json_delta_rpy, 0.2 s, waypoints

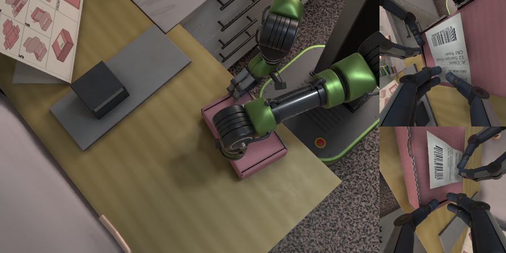R 467 -73 971, 69 -9 -72, 71 -8 70, 14, tips 0 -16 145, 12 16 146, -12 15 146. L 554 -26 972, -31 -52 -80, 42 68 -60, 8, tips 0 14 146, 12 -11 147, -12 -11 146. Base. Camera 773 222 1996, -13 -29 -95, -76 65 -9

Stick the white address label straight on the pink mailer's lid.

{"right": {"position": {"x": 1.8, "y": -0.6, "z": -6.5}, "rotation": {"roll": -0.1, "pitch": 0.0, "yaw": -0.1}, "thumb": {"thumb_x": 0.0, "thumb_y": -0.1, "thumb_z": -0.2}, "index": {"index_x": 0.0, "index_y": -0.6, "index_z": -0.1}, "middle": {"middle_x": 0.0, "middle_y": -0.5, "middle_z": -0.1}}, "left": {"position": {"x": -1.4, "y": 2.3, "z": -9.1}, "rotation": {"roll": 0.4, "pitch": 0.5, "yaw": 0.1}, "grip": 0.29, "thumb": {"thumb_x": 0.0, "thumb_y": 28.2, "thumb_z": 4.5}, "index": {"index_x": 0.0, "index_y": -0.4, "index_z": 0.1}, "middle": {"middle_x": 0.0, "middle_y": -0.3, "middle_z": 0.1}}, "base": {"forward": -0.1, "left": 0.0, "turn_left": 0.0}}
